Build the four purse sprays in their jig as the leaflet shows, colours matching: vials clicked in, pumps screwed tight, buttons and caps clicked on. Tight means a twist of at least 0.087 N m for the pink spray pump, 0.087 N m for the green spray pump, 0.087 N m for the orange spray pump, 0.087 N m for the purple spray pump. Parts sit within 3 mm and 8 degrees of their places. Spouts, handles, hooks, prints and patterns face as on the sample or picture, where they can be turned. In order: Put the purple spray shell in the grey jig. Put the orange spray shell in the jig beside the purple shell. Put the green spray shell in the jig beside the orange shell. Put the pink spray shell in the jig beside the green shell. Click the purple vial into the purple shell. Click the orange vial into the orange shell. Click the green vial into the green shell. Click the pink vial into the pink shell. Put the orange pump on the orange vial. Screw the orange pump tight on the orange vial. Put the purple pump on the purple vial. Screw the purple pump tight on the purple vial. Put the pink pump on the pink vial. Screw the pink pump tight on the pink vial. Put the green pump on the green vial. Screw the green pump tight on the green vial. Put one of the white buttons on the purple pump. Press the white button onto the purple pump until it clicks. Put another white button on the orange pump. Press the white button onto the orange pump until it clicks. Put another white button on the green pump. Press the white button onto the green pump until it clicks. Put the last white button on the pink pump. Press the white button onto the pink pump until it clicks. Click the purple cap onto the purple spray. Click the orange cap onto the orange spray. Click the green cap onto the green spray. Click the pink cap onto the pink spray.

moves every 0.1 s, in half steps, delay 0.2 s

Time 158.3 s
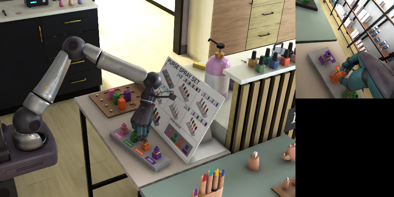C531 R497736569501600499456500410010t515535624i524561625m506559624r490543556l478541551e424657613

Ri498489496
hold
hold
hold
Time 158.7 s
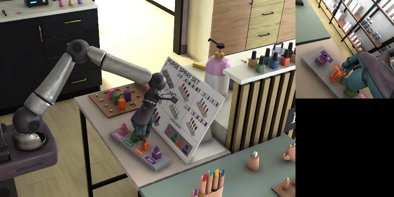C531 R497736569500600500445500416010t515535624i524561625m506559625r490543556l478541551e427659612

hold
R499498496
hold
hold
hold
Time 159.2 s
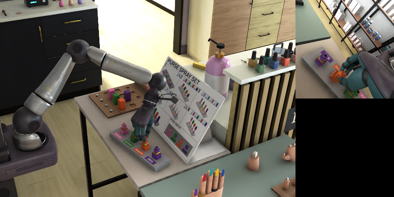C531 R497736569500600500446500416010t516534624i524561625m505558624r490543556l478541551e427659612

R500498498500498500500t501510497i499493498m500497499
R500498498500494500500t500502500i500498500m500499500
R500498498500492500500t500499500i500502500m500502500
R498498498500488500500t500497500i500503500m500504500
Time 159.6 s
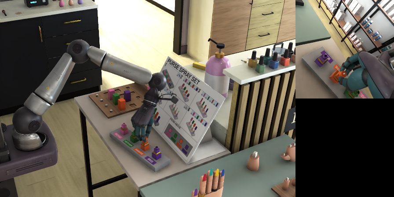C531 R497736569500600500446500416011t516534624i524561625m505559625r490543556l478541551e427659612

R498498498500470500500t500494500i500506500m500507500r500500501l500500501
R499498496500448500500t500493500i500506500m500508500r500500503
R499498496500416500500t500495500i500504500m501505500r500499503l501498505
R499498496500392500500i500501500r500498507l500499503
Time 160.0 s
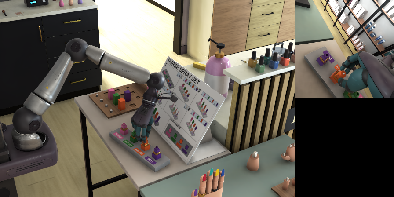C531 R497736569500600500456500410021t515529624i524566626m505564625r490542557l478542552e426658612

R498498498500374500500l501497504
R498498498500368498500r500500504l501498503
R498500500500364498500r500500502l501499503
R498500500500366498500r500500502
